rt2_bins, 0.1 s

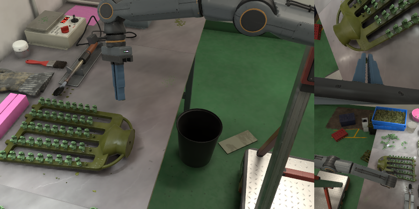R 154 -786 89, 45 17 -88, -53 -73 -42, 6. Camera 845 -473 770, -70 -19 -69, -26 97 0

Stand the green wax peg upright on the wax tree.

0 131 127 131 120 105 134 241
